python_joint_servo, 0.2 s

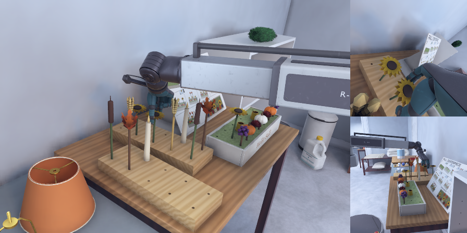R joints 17 84 208 -37 -75 80, 718 -313 152, 0 0 -100, 0 -100 0, 65, tips 15 6 122, 24 85 123, 6 85 123, -8 30 74, -18 31 67. Torso joints 689. Base. Camera 509 574 579, 14 -89 -42, -98 -19 9
arm.servo_j([0.300, 1.458, 0.208, -0.639, -1.302, 1.400])
arm.gripper.move(0.065)
arm.move_thumb(0.015, 0.006, 0.122)
arm.move_index(0.024, 0.085, 0.123)
arm.move_middle(0.006, 0.085, 0.123)
arm.move_ring(-0.008, 0.030, 0.074)
arm.move_little(-0.018, 0.031, 0.067)
torso.move(0.689)
base.move(0.000, 0.000, 0.000)

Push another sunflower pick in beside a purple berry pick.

arm.servo_j([0.300, 1.487, 0.206, -0.635, -1.325, 1.382])
arm.gripper.move(0.049)
arm.move_thumb(0.015, 0.008, 0.122)
arm.move_index(0.024, 0.082, 0.123)
arm.move_ring(-0.009, 0.030, 0.073)
arm.move_little(-0.017, 0.032, 0.067)
